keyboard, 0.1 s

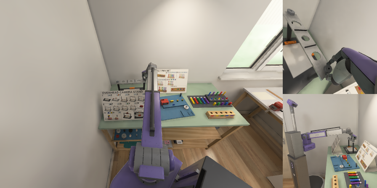R 34 620 897, 0 100 0, -48 0 88, 5, tips 9 29 122, 21 64 123, 7 34 81, -8 30 75, -17 32 65. Base. Head -49 44. Camera 1668, 0 69 72, 100 0 0

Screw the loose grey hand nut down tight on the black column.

> x5
